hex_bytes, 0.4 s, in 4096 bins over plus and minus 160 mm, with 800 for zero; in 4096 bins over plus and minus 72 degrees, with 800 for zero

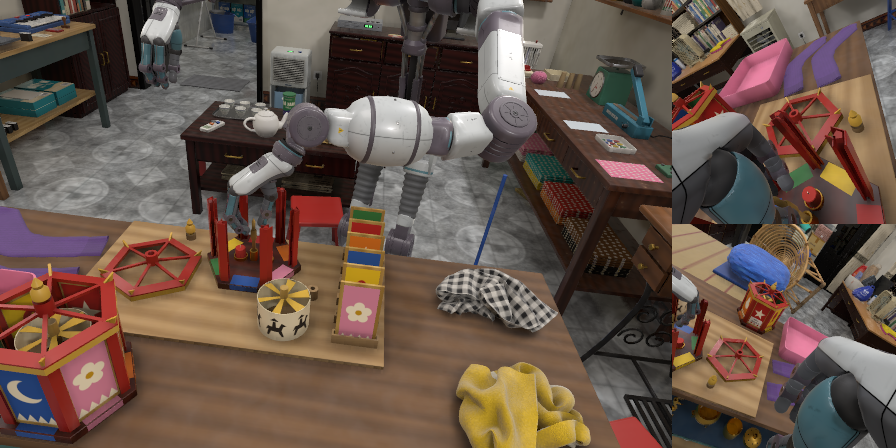R -395 350 1154, 0 100 0, -27 0 -96, 26, tips 22 35 153, 30 82 155, 6 81 154. L -138 563 854, 2 100 1, 90 -2 44, 21, tips 22 -38 153, 30 -78 154, 6 -81 154. Camera 694, 5 54 84, 100 -8 0

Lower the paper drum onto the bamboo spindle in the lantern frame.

800800800800800800C818008008008008008008008008006A081141E800800800D057F27FD80080080D80B80481480A
